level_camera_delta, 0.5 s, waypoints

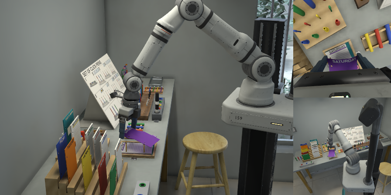R -83 671 1538, -11 99 2, 43 3 90, 94. Base. Camera 1531, 0 32 95, 100 0 0

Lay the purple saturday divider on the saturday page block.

R501502502501504496499 B500500500
